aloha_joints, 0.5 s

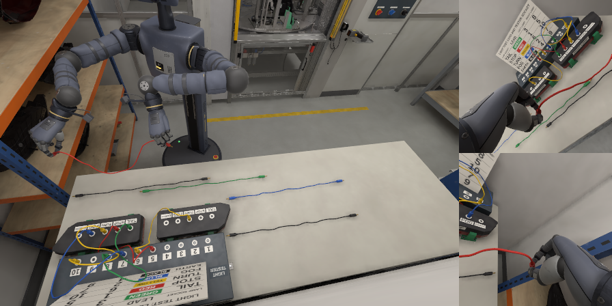R joints 88 17 -82 74 36 -74 56, 731 -71 259, 28 -18 -94, 96 5 28, 1, tips 14 35 124, 16 58 126, 7 45 63, -10 43 56, -22 41 51. L joints 116 48 -109 118 71 -98 93, 499 257 260, -13 17 -98, -86 -52 3, 1, tips 14 -35 125, 16 -58 126, 6 -45 63, -10 -43 56, -22 -41 51. Torso joints 742. Base. Camera 888 689 908, -57 -21 -79, -43 90 6
[2.022, 0.835, -1.901, 2.055, 1.246, -1.712, 1.618, 0.01, 0.014, -0.035, 0.125, 0.016, -0.058, 0.126, 0.006, -0.045, 0.063, -0.010, -0.043, 0.056, -0.022, -0.041, 0.051, 1.535, 0.301, -1.435, 1.300, 0.637, -1.292, 0.984, 0.01, 0.014, 0.035, 0.124, 0.016, 0.058, 0.126, 0.007, 0.045, 0.063, -0.010, 0.043, 0.056, -0.022, 0.041, 0.051, 0.742, 0.000, 0.000, 0.000]

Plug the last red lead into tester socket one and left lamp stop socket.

[2.026, 0.830, -1.863, 2.024, 1.259, -1.682, 1.618, 0.00, 0.015, -0.044, 0.122, 0.017, -0.049, 0.123, 0.006, -0.045, 0.063, -0.011, -0.043, 0.056, -0.021, -0.041, 0.051, 1.545, 0.295, -1.402, 1.284, 0.655, -1.308, 1.006, 0.00, 0.016, 0.043, 0.122, 0.017, 0.050, 0.123, 0.007, 0.045, 0.063, -0.011, 0.043, 0.056, -0.021, 0.041, 0.051, 0.742, 0.000, 0.000, 0.000]
